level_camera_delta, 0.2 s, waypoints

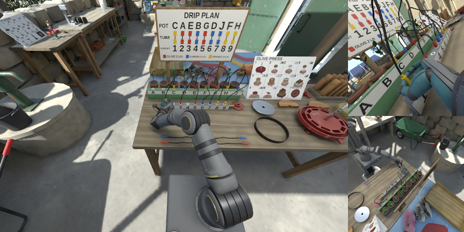R -58 584 638, -33 13 94, 94 2 33, 1, tips 15 29 89, 15 48 91, 6 38 52. Base. Head 1 50. Camera 1491, 0 77 64, 100 0 0

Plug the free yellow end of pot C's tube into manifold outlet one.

R500508499500500500499t502514494i504485490m500500500 B500500500
